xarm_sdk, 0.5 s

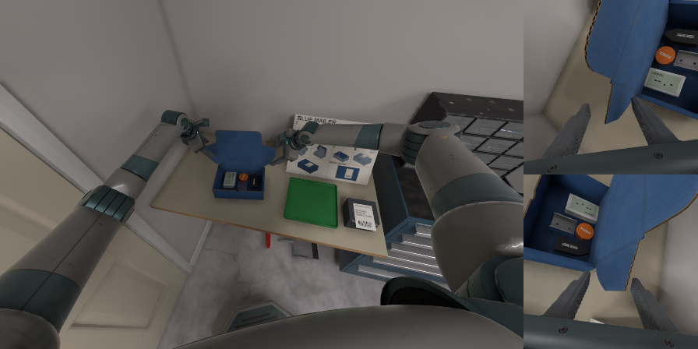R 765 -207 144, 45 39 -80, 89 -24 38, 72. L 844 88 177, 39 -27 -88, -91 -24 -33, 72. Base. Head -12 50. Camera 134 -17 794, 62 -13 -77, -21 -98 0
right.set_servo_cartesian([765.3, -207.1, 143.5, 154.4, -27.3, 87.3])
right.set_gripper_position(476)
left.set_servo_cartesian([844.0, 88.1, 177.5, -159.2, -19.8, -82.6])
left.set_gripper_position(480)
base.move(0.0, 0.0, 0.0)
head.move(-12.0, 50.0)

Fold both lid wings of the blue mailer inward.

right.set_servo_cartesian([761.7, -205.0, 143.9, 154.4, -27.3, 87.3])
left.set_servo_cartesian([838.2, 89.4, 176.9, -159.1, -19.8, -82.6])
base.move(0.1, 0.1, 0.0)
